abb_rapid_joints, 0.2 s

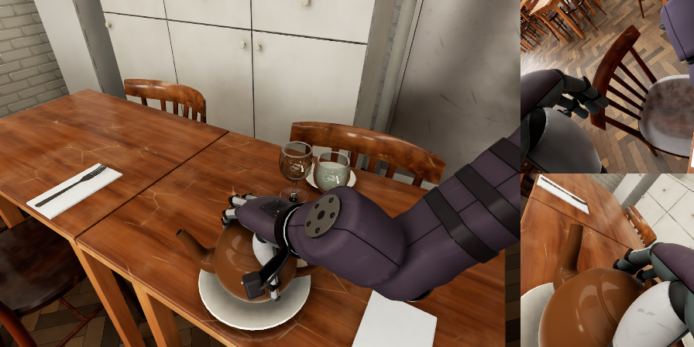R joints -17 45 -33 98 -79 43 127, 696 -423 825, 9 -24 -97, 33 -91 26, 114, tips 16 -29 136, 22 113 140, 4 116 139, -13 115 134, -28 107 120. L joints -86 47 -55 95 -3 38 42, 558 -113 1000, 0 0 -100, -100 0 0, 114, tips 15 24 137, 21 -109 141, 4 -109 141, -13 -110 136, -28 -111 118. Torso joints 414. Camera 753 -88 1238, -18 -79 -59, -97 23 -1
T_ROB_R: MoveAbsJ [-16.9,44.8,-32.7,98.2,-79.4,43.2,127.4], vmax, fine, tool0;
T_ROB_R: g_MoveTo 114.2;
T_ROB_R: Set_thumb [15.8,-28.6,135.6];
T_ROB_R: Set_index [21.7,113.0,139.5];
T_ROB_R: Set_middle [4.2,115.9,138.7];
T_ROB_R: Set_ring [-12.9,114.7,134.3];
T_ROB_R: Set_little [-27.6,106.8,120.2];
T_ROB_L: MoveAbsJ [-85.8,47.1,-55.3,94.9,-2.8,37.8,41.8], vmax, fine, tool0;
T_ROB_L: g_MoveTo 114.2;
T_ROB_L: Set_thumb [15.0,24.4,137.4];
T_ROB_L: Set_index [21.1,-109.2,140.6];
T_ROB_L: Set_middle [4.0,-109.3,140.5];
T_ROB_L: Set_ring [-12.6,-110.0,135.9];
T_ROB_L: Set_little [-28.1,-111.1,118.1];
Set_torso [414.5];

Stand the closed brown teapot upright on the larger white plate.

T_ROB_R: MoveAbsJ [-17.0,44.7,-32.8,98.0,-78.7,43.1,126.6], vmax, fine, tool0;
T_ROB_R: g_MoveTo 112.9;
T_ROB_R: Set_thumb [12.3,-1.2,142.2];
T_ROB_R: Set_index [20.0,87.7,142.8];
T_ROB_R: Set_middle [6.0,100.4,139.9];
T_ROB_R: Set_ring [-12.3,104.4,136.4];
T_ROB_R: Set_little [-27.2,107.7,119.9];
T_ROB_L: MoveAbsJ [-85.7,47.2,-55.2,94.8,-2.8,37.8,41.8], vmax, fine, tool0;
